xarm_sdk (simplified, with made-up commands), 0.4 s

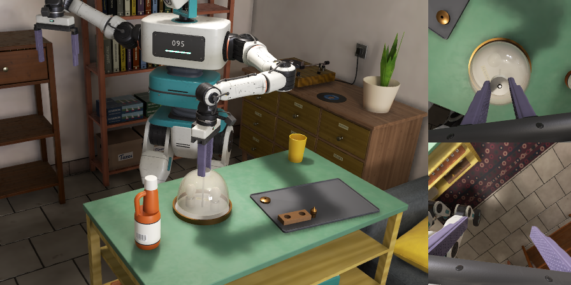R 279 -424 375, 0 0 -100, 0 -100 0, 128. L 533 212 148, 0 0 -100, 99 -16 0, 36. Base. Camera 1951 534 914, -89 -19 -42, -23 97 5
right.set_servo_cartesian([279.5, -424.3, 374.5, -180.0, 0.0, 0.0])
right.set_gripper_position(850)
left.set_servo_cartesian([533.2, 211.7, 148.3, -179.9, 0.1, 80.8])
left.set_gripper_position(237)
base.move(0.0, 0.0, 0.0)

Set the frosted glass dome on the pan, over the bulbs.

right.set_servo_cartesian([279.4, -424.3, 374.6, -180.0, 0.0, 0.0])
left.set_servo_cartesian([533.6, 211.6, 139.7, -180.0, 0.0, 80.8])
left.set_gripper_position(195)
